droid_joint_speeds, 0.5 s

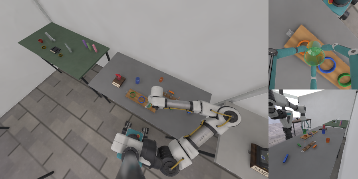R joints 119 37 -101 139 105 -79 9, 406 -51 96, 0 0 -100, 0 100 0, 46, tips 0 -26 199, 26 16 199, -26 16 199. Torso joints 261. Base. Camera 136 13 943, 40 14 -91, 33 -95 0

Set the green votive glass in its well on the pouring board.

[-0.01, -0.42, 0.09, -0.39, 0.10, -0.02, 0.04, 0.82, 0.000, 0.000, 0.000, 0.000, 0.002, 0.000, -0.001, -0.002, 0.000, -0.001, 0.000, -0.001, 0.000]
